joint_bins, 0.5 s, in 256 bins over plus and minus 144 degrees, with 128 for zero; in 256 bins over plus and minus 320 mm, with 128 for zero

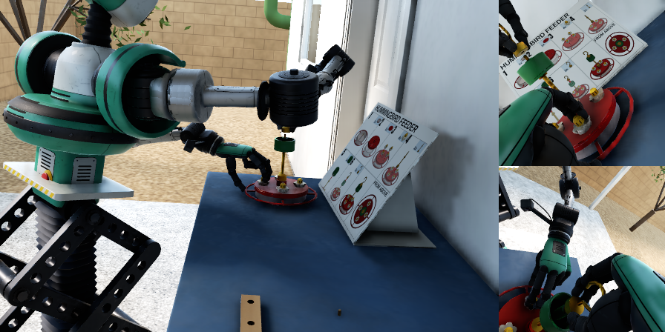R joints 105 65 -86 90 133 -85 -71, 478 -236 205, 0 11 -99, -15 98 11, 17, tips 15 28 124, 23 61 125, 6 60 125, -10 43 56, -22 42 51. L joints 46 20 -66 110 25 -38 19, 429 -178 40, 25 -45 -86, -42 75 -51, 58, tips 15 -11 124, 23 -83 125, 6 -86 125, -10 -43 56, -22 -42 51. Torso joints 216. Base. Camera -546 -1076 463, 70 66 -27, 70 -71 7

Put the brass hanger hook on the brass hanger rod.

127 128 128 128 128 129 128 6 129 128 128 128 127 128 128 128 128 128 128 128 128 128 128 128 128 128 128 128 128 128 115 127 128 128 128 128 128 128 128 128 128 128 128 128 128 128 128 128 128 128
